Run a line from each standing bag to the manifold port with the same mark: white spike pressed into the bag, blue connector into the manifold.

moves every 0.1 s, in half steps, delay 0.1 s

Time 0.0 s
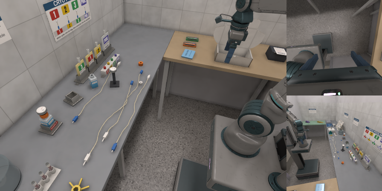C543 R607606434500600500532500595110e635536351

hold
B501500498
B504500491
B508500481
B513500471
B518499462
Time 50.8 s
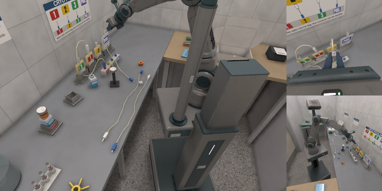C543 R448615517440566544559500581013e552544449

R446532531502474504500
R478512513500488504500
hold
hold
hold
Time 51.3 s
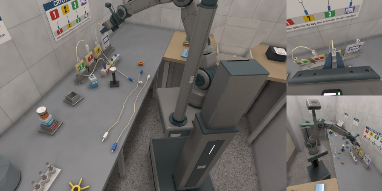C543 R440620523433565535546500589013e551549461

hold
hold
R470516515500492500500
R439532531501484502500
R429540538501484502500
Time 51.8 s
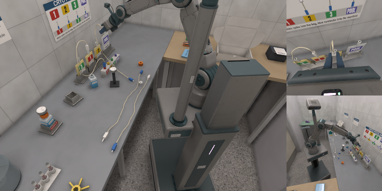C543 R434624526431565532542500591013e547554467

R440530528501490502500
R458518514501496502500
R471518508
R486516507
R496510502
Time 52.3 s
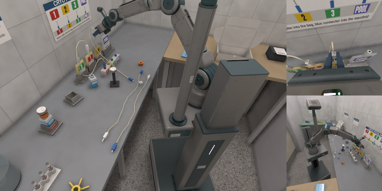C543 R424630531429564529537500593013e540563475

R500506500
hold
R500502500
hold
hold
R502502499
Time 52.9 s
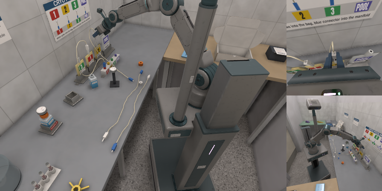C543 R424631531429564529538500593013e540563475

R503506501
R503510501
R501512502
R501512502
R501512502
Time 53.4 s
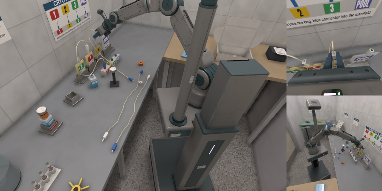C543 R424634531429564529538500593013e539564476

R503512501
R500512500
R500510500
R500510500
R500512500
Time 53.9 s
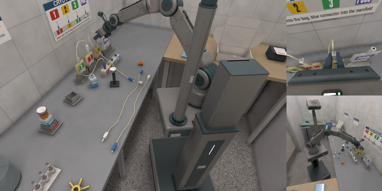C543 R424636531429564529538500593013e539565476

R502514499
R502516499
R500518500
R500518500
R500518500
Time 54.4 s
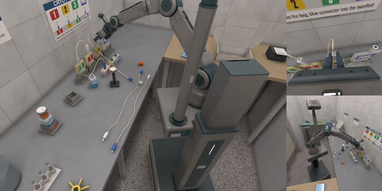C543 R424639531428564529538500593013e539566477

R502520499
R500524500
R502528499
R500532500
R500530500
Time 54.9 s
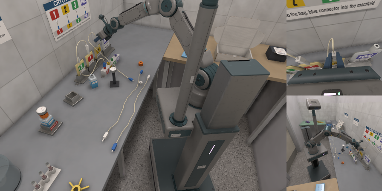C543 R424640531428563529538500593013e538566477

R500526500
R500522500
R500516500
R500512500
R500510500
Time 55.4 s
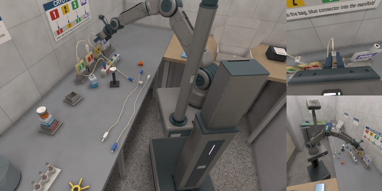C543 R424640531428563529538500593013e538566477

hold
hold
R500500500500500500500
hold
hold
hold
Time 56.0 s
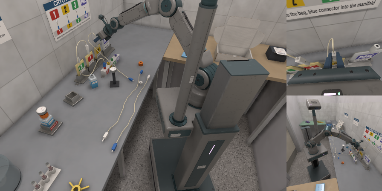C543 R424640531428563529538500593013e538566477

R500500500500500500519
hold
hold
hold
R502500499
R510500497499500498500
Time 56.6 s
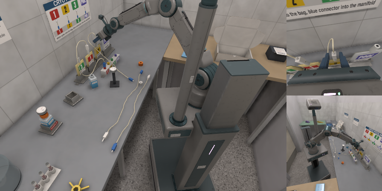C543 R424640531428563529538500593032e538566477

R521496492498500496500
R538484486497500495500
R553474480496500493500
R568466475496502487500
R577466470492504479500
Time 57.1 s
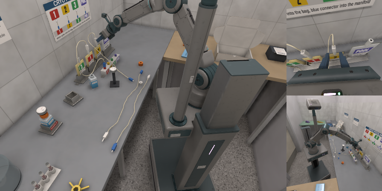C543 R434636527432568528538500592032e546558473

R582468468488506472500
R584472467486508467500
R584476462484508463500
R583478456484506463500
R585480455484506463500
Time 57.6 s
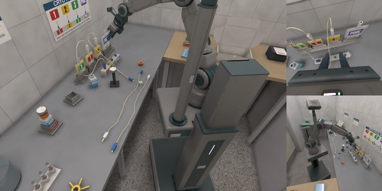C543 R455628517455587521543501590032e553548461

R586480452484508463500
R580482449483508462500
R570484443481508462500
R554490435481508462500
R538496429481508462500
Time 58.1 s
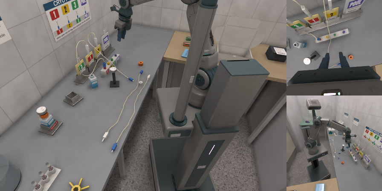C543 R474624502485598508550500587032e556543453

R524510428479508463500
R515528432480508465500
R517548445480506465500
R522562455478506466500
R525574465478508466500
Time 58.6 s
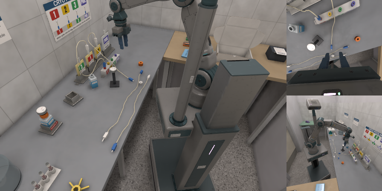C543 R479633486515598490555500584032e547548456

R526578471478508466500
R526580471477508467500
R526580471477508467500
R526580471478506469500
R522580473478506471500
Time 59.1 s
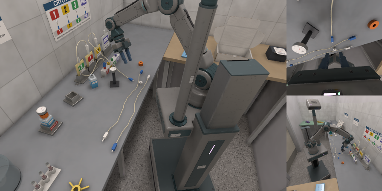C543 R485653478541586469560500580032e534561466

R519578479483506475500
R514574484487504482500
R510562488491502491500
R506550495496502496500
R504532498
